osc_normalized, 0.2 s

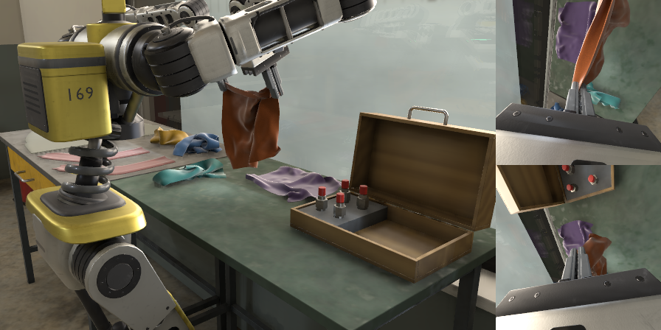R 404 -58 1060, 42 0 -91, -91 0 -42, 2. L 405 157 1057, 42 0 -91, -91 0 -42, 2. Base. Camera -343 -896 1207, 59 76 -28, 78 -62 -1

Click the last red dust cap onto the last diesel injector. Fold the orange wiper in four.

[0.001, -0.006, -0.002, 0.000, 0.000, 0.000, 1.00, -0.003, 0.032, -0.002, 0.000, 0.000, 0.000, 1.00, 0.000, 0.000, 0.000]
